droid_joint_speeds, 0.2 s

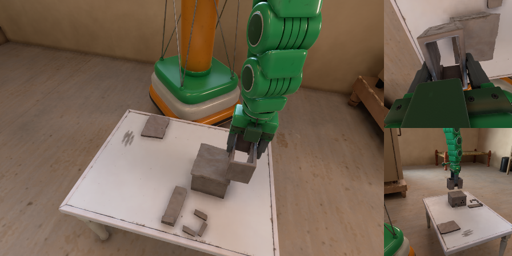R joints 35 29 -7 16 2 10 25, 663 -292 476, 0 0 -100, -73 -68 0, 64. Camera 867 -604 888, -58 40 -71, 53 84 5

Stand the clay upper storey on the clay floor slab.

[0.13, -0.05, 0.09, 0.13, 0.11, -0.12, -0.26, 0.38]
